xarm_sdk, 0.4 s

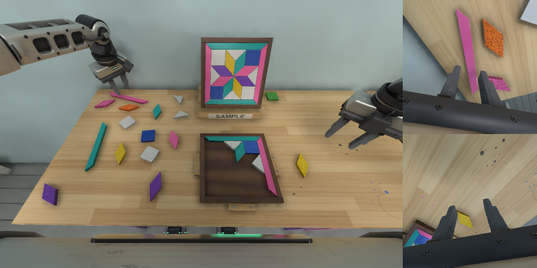R 330 -380 952, -1 0 -100, -63 -78 0, 47. L 589 314 912, 8 10 -99, -78 63 -1, 33. Base. Head 0 55. Camera 112 0 1283, 57 0 -82, 0 -100 0
right.set_servo_cartesian([329.9, -379.9, 952.4, 179.9, 0.3, -38.7])
right.set_gripper_position(367)
left.set_servo_cartesian([589.3, 314.4, 911.9, -179.7, 7.3, -128.9])
left.set_gripper_position(255)
base.move(0.0, 0.0, 0.0)
head.move(0.1, 55.0)

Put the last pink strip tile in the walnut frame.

right.set_servo_cartesian([329.8, -379.8, 952.4, 179.9, 0.3, -38.7])
left.set_servo_cartesian([588.9, 312.1, 911.1, -180.0, 0.3, -107.8])
base.move(-0.1, 0.0, 0.0)
